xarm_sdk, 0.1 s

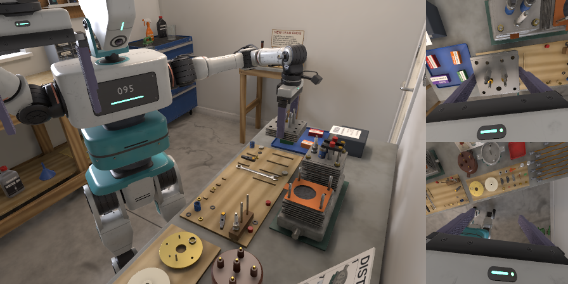R 420 -199 461, 0 0 -100, 0 -100 0, 128. L 334 500 179, -1 0 -100, 41 -91 0, 116. Base. Camera 953 -205 652, -73 46 -50, 55 83 -5
right.set_servo_cartesian([420.4, -199.2, 460.8, -180.0, -0.1, -0.1])
right.set_gripper_position(850)
left.set_servo_cartesian([334.2, 500.1, 179.3, -179.8, 0.7, 24.1])
left.set_gripper_position(768)
base.move(0.0, 0.0, 0.0)

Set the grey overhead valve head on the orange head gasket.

right.set_servo_cartesian([420.1, -200.0, 460.7, -179.9, -0.1, -0.1])
left.set_servo_cartesian([366.3, 479.9, 219.3, -179.8, 0.4, 24.0])
left.set_gripper_position(681)
